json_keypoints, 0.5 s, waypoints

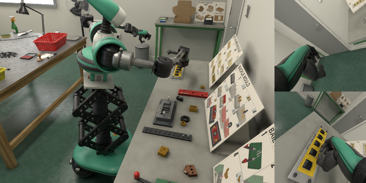R 590 27 32, 0 1 -100, 47 88 1, 0, tips 17 37 107, 18 57 108, 7 43 74, -10 40 66, -22 39 59. L 442 468 128, 37 24 -90, -92 -4 -39, 14, tips 17 -27 106, 17 -67 108, 6 -44 74, -10 -40 66, -21 -39 60. Base. Camera -50 -1347 731, 19 84 -51, 98 -22 -1
{"right": {"points": [589.3, 26.1, 152.2, 584.9, 18.6, 32.1, 594.2, 36.3, 32.3], "thumb": [17.4, 36.8, 106.6], "index": [18.3, 57.4, 108.2], "middle": [6.6, 43.0, 74.3], "ring": [-9.9, 40.4, 66.2], "little": [-21.7, 39.1, 59.2]}, "left": {"points": [397.5, 439.6, 236.1, 426.5, 467.6, 121.8, 457.3, 469.0, 135.0], "thumb": [17.1, -26.7, 106.2], "index": [17.4, -66.7, 108.1], "middle": [6.4, -43.8, 74.1], "ring": [-9.9, -40.2, 66.0], "little": [-21.1, -38.8, 59.6]}, "base": [0.0, 0.0, 0.000]}

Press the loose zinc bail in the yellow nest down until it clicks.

{"right": {"points": [589.1, 25.9, 146.7, 583.2, 16.7, 26.6, 595.3, 38.1, 26.9], "thumb": [17.4, 32.7, 106.6], "index": [17.3, 61.4, 108.2], "middle": [6.6, 43.2, 73.9], "ring": [-9.9, 40.5, 66.2], "little": [-21.3, 39.6, 58.8]}, "left": {"points": [397.3, 439.5, 236.2, 426.2, 467.4, 121.9, 457.3, 468.9, 135.1], "index": [17.4, -67.4, 108.2], "middle": [6.3, -43.9, 73.6], "little": [-20.8, -38.7, 59.6]}}
